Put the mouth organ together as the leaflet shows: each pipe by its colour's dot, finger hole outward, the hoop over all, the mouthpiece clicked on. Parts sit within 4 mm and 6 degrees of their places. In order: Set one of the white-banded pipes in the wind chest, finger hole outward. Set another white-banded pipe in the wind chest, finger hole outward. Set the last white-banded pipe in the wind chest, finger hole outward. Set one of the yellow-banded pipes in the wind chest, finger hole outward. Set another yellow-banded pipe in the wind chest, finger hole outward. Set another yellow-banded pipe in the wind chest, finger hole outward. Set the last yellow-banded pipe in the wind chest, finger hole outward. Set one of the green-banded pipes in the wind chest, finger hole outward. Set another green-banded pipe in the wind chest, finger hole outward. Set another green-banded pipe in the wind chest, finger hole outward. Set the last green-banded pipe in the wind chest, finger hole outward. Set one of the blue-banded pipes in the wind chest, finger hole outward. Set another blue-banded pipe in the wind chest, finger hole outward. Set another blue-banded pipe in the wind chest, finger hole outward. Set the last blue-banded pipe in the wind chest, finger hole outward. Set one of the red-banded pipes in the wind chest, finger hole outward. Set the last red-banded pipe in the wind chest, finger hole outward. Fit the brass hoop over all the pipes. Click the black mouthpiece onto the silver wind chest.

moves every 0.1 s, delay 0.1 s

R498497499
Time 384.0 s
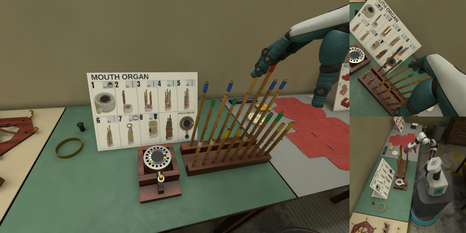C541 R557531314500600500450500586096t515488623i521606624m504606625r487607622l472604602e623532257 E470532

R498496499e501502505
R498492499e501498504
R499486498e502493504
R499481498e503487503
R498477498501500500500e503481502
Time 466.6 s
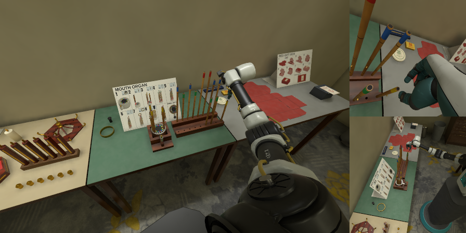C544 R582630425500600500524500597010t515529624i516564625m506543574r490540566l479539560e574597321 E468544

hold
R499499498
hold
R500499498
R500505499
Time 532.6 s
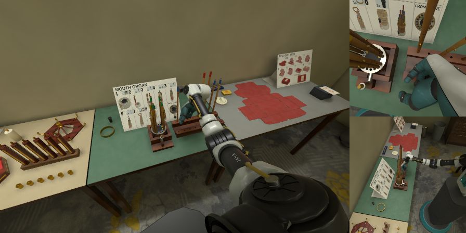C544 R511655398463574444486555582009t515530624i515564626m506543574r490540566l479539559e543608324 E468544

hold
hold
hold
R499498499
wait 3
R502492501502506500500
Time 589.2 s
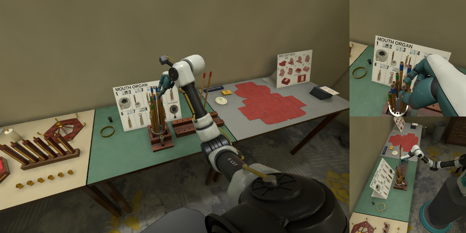C544 R485598395451586488476500597009t515530625i515564626m506543574r490540564l478539558e539611322 E468544

R516533523485520497500
R517547526484522497500
R517552527483523498500r500500501
R517555527483523500500
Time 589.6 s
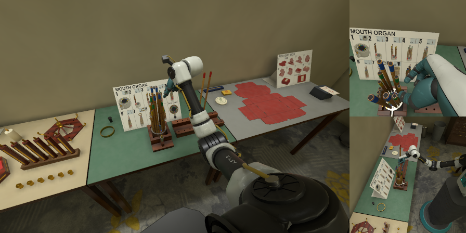C544 R492615405450585483504522597009t515530625i515564626m506543574r490540566l478539559e536610322 E468544

R517554527484523502500
R518554526484523503500
R517552525485522503500
R515546522487520504500
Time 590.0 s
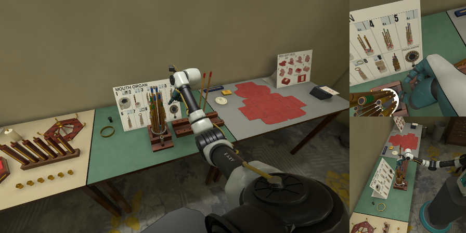C544 R498636416441579480531544584009t515530625i515564626m506543574r490540566l478539559e533606326 E468544

R508539515490516503500
R500530507495510502500
R495519501498505501500
R496508498
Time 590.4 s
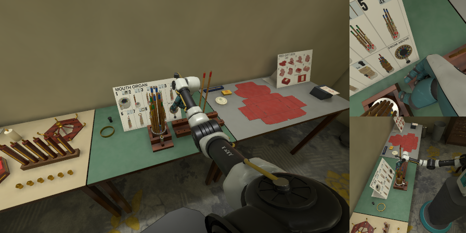C544 R499649420436574482541553574009t515530625i515564626m506543574r490540566l478539559e529601328 E468544

hold
hold
hold
R498489498499499495500
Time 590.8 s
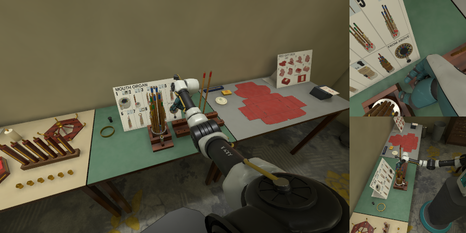C544 R499650420435574482541553574009t515530625i515564626m506543574r490540566l478539559e529601328 E468544

R495478496498498491500
R492464495497497486500
R490459492495497482500
R490455493494497481500
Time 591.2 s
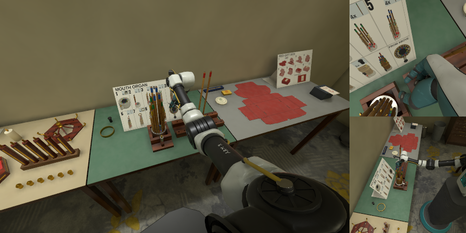C544 R497639419449583478548549573009t515530625i515564626m506543574r490540566l478539559e522595331 E468544

R491462492494497482500
R492477492495498487500
R492493492497499492500
R495501494498500496500
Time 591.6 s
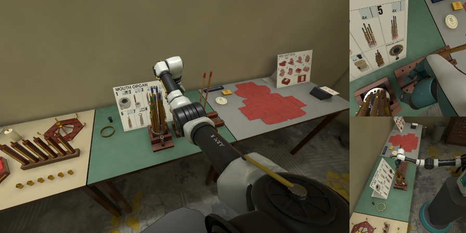C544 R495630416466589471555544571009t515530625i515564626m506543574r490540566l478539559e513585333 E468544

hold
hold
hold
R510492499503501501500
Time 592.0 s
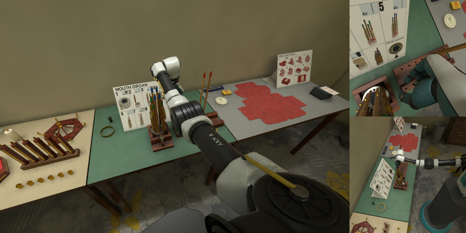C544 R494631416467590470555544571009t515530625i515564626m506543574r490540566l478539559e512584333 E468544

R522485501507503502500
R537477503511506503500
R546471503514507504500
R553466504516507504500
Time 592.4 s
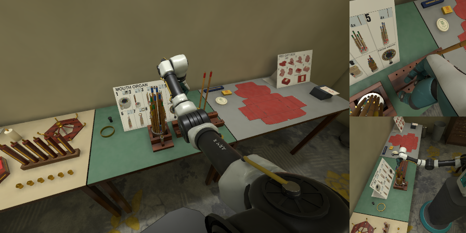C544 R506624418463591484559536572009t515530625i515564626m506543574r490540566l478539559e523595331 E468544

R556464504517507505500
R556463506518507505500
R557463506519507505500
R557464506519506505500
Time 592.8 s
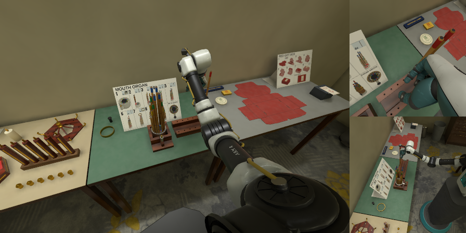C544 R528610422456589510564522574009t515530625i515564626m506543574r490540566l478539559e545602328 E468544

R558464506519506505500
R557465505518505504500
R554466506518504504500
R543471510517503504500
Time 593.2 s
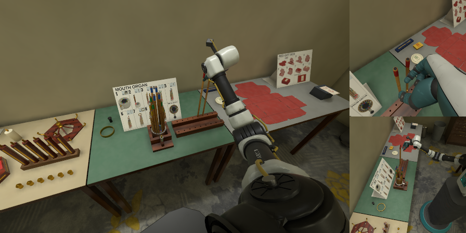C544 R550597426453581535568508573009t515530625i515564626m506543574r490540566l478539559e572598322 E468544

R531478516515502504500
R512490518510502502500
R496499517505501501500
R489503511
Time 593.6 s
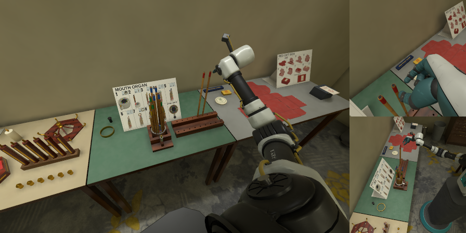C544 R557592434451573547569500572009t515530625i515564626m506543574r490540566l478539559e577595322 E468544

R493501505
hold
hold
hold
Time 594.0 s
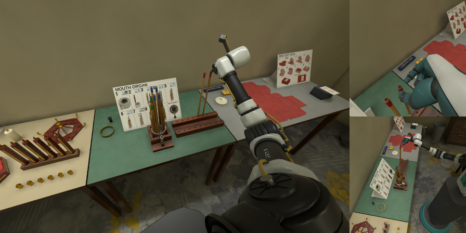C544 R556593435451573547569500572009t515530625i515564626m506543574r490540566l478539559e574596322 E468544

hold
hold
hold
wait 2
R496504503
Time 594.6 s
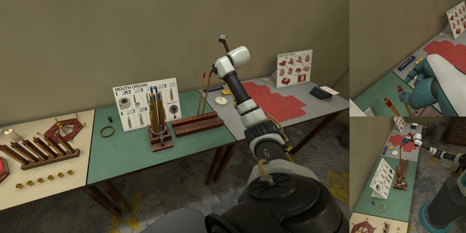C544 R556593435451573547569500572009t515530625i515564626m506543574r490540566l478539559e574596322 E468544

R494509507
R491513508
R492511507t500506500i501493500
R495508503
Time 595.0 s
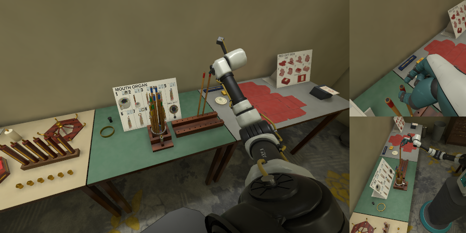C544 R554597438451573547569500572009t515530625i515564626m506543574r490540566l478539559e569598324 E468544

Rt500506500i501492500
Rt500505499i501492499
Rt500503499i501495498
Rt500507497i501492496m500500498r500501498l501500499
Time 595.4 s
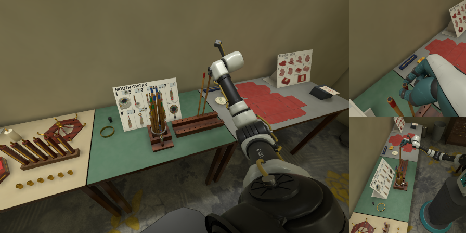C544 R553598439451573547569500572000t515535625i516557627m506544574r490540566l478539559e568599324 E468544

R499496499t501510497i501491497m501500497r500500497l501500497
R499485499i501491497m501500497r500500497
R499473498m500500497r500500497l501500497
R500461496m500500497r500500497
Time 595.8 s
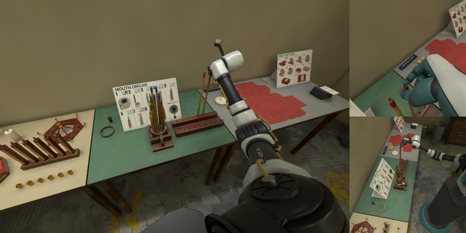C544 R553595439451573547569500572000t515536624i516556626m507544571r490540563l479539557e567597325 E468544

R501458494m500500497r500500497l500500498
R504460487500497500500i502490497m500500497r500500497l500500498
R504466480500494500500t501510497m500500497l500500498
R496477475500491500500m500500497r500501497l500501498
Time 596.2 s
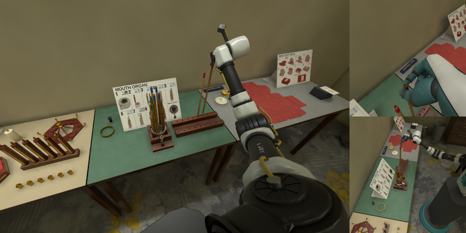C544 R554581436450573546568500573000t515535624i516556626m506544567r491540559l479539554e571591327 E468544

R485487475500490500500
R477495473500489500500m500501497r499501498l500501499
R474497471500487500500
R470498467500485500500
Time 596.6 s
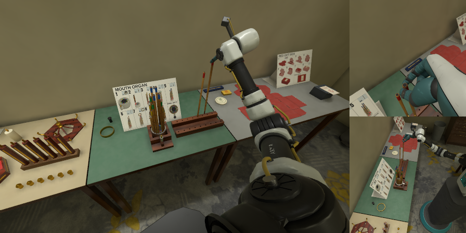C544 R548577426444573540558499582000t515536624i517556626m507545564r490541557l479540552e582589321 E468544

R465497463500482500500r500502499l500501499
R457498462499481500500
R449498464499481500500
R443498467500481501500
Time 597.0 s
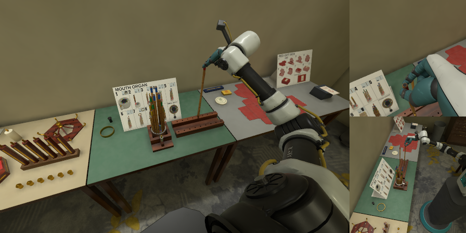C544 R533577412437574526537499593000t515536624i517556626m507545563r490543556l478541551e591584316 E468544

R441498469500481501500
R441499470500482500500
R443499471500484500500
R447498474500486500500
